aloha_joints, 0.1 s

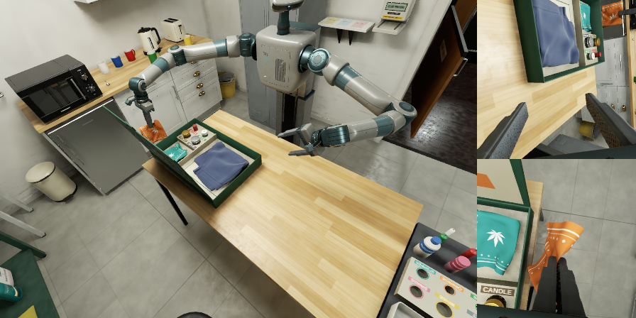R joints 89 48 -90 67 -96 83 -161, 749 -471 172, 14 -5 -99, 0 -100 5, 3. L joints 36 74 -30 110 -54 76 -154, 486 321 248, 1 -79 -61, 0 -61 79, 90. Torso joints 743. Base. Camera 1126 702 978, -45 -51 -74, -66 74 -11
[0.630, 1.295, -0.516, 1.913, -0.936, 1.326, -2.684, 0.70, 1.559, 0.841, -1.572, 1.173, -1.671, 1.440, -2.804, 0.02, 0.743, 0.000, 0.000, 0.000]

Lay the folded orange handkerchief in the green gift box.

[0.630, 1.295, -0.516, 1.913, -0.936, 1.326, -2.684, 0.70, 1.559, 0.841, -1.572, 1.173, -1.672, 1.440, -2.804, 0.01, 0.743, 0.000, 0.000, 0.000]
